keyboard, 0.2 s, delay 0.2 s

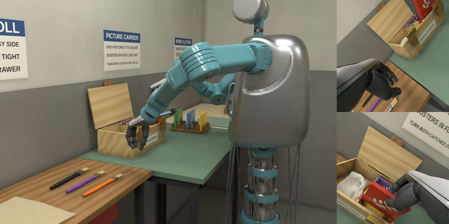R -66 259 1611, -13 98 -16, -89 -5 45, 7, tips 15 36 124, 21 58 125, 4 59 124. L -115 355 1201, -5 100 4, 79 7 -60, 16, tips 15 -31 124, 21 -63 125, 4 -63 126. Base. Camera 465, 0 18 98, 100 -1 0

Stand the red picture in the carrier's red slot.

R> f22 x7
